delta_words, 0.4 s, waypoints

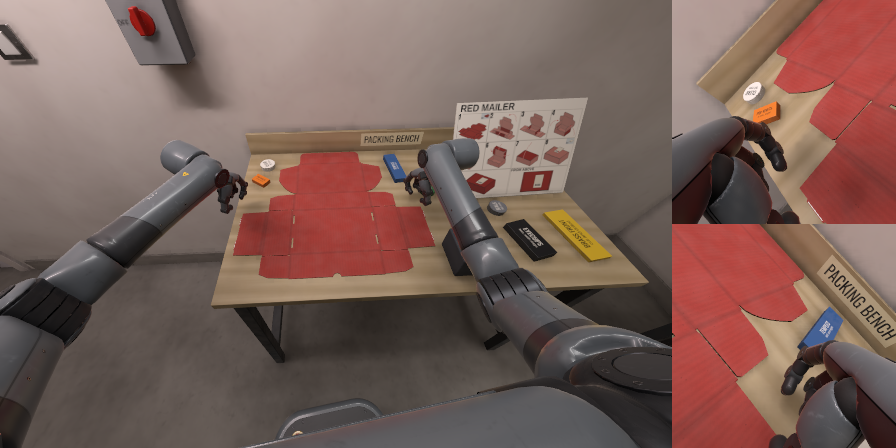R 261 572 590, 5 99 -15, -29 16 94, 23, tips 17 19 108, 26 74 109, 6 44 75, -13 40 67. L -299 540 532, -3 99 -14, -15 -14 -98, 24, tips 17 -19 108, 26 -74 109, 6 -44 75, -13 -40 67. Base. Head -10 50. Camera 618, 0 77 64, 100 0 0

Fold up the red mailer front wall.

R right 0 tipaway 0 close 1t500500500i500500500m500500500r500500500 L right 18 down 27 away 28 cw 2t500500499i500501500m500499500r500500500 B500500500 E500500
